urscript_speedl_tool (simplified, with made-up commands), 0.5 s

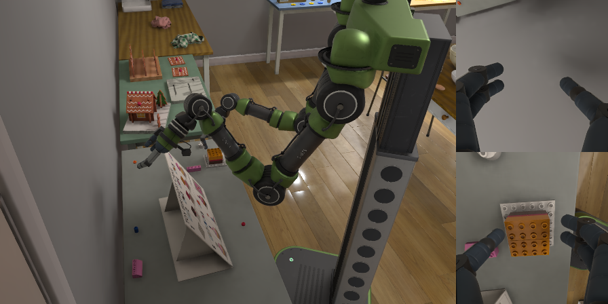R -57 1027 1459, 0 100 3, 98 0 22, 70, tips 0 -44 145, 12 44 146, -12 44 146. L -253 713 956, -68 70 22, -20 12 -97, 70, tips 0 44 144, 12 -43 146, -12 -43 145. Base. Camera 1843, 0 59 81, 100 0 0

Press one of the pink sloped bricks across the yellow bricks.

right: speedl(in_tool([0.044, 0.075, -0.009, 0.05, 0.29, -0.27]), a=5)
right: rq_move(113)
right: set_thumb([0.000, 0.000, 0.000])
right: set_index([0.000, 0.000, 0.000])
right: set_middle([0.000, 0.000, 0.000])
left: speedl(in_tool([0.033, 0.052, 0.074, 0.08, -0.05, -0.73]), a=5)
left: rq_move(112)
left: set_thumb([0.000, 0.000, 0.000])
left: set_index([0.000, 0.000, 0.000])
left: set_middle([0.000, 0.000, 0.000])
set_base([0.000, 0.000, 0.000])
